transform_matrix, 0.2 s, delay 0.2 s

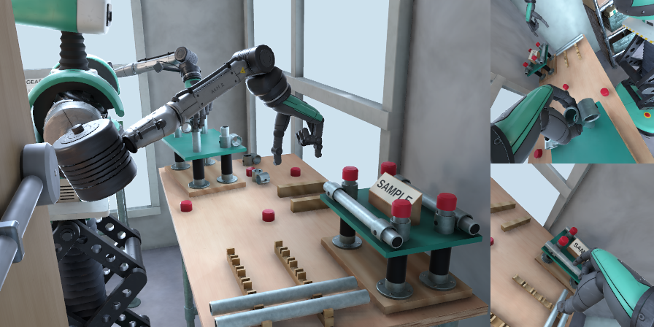R 458 -347 282, 0 0 -100, 99 16 0, 55, tips 15 -1 124, 15 94 126, 6 44 75, -10 40 67, -21 39 59. L 347 234 229, -3 1 -100, -19 98 1, 29, tips 16 -24 124, 24 -67 125, 7 -68 125, -10 -43 56, -22 -41 51. Base. Camera 115 -1186 566, 25 92 -32, 96 -27 -3
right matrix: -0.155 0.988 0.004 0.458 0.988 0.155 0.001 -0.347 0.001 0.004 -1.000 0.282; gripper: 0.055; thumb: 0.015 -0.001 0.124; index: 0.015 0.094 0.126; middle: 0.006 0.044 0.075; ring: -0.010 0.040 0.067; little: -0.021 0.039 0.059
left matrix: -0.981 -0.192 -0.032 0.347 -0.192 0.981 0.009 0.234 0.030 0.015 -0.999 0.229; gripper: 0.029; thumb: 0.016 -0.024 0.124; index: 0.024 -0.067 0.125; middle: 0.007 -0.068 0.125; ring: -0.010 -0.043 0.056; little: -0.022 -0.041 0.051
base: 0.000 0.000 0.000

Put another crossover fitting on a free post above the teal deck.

right matrix: -0.155 0.988 0.004 0.458 0.988 0.155 0.001 -0.347 0.001 0.005 -1.000 0.283; thumb: 0.015 0.000 0.125
left matrix: -0.981 -0.192 -0.039 0.347 -0.192 0.981 0.009 0.234 0.037 0.017 -0.999 0.222; gripper: 0.014; thumb: 0.021 -0.065 0.106; index: 0.021 -0.046 0.117; middle: 0.005 -0.047 0.116; ring: -0.010 -0.042 0.056; little: -0.021 -0.041 0.051
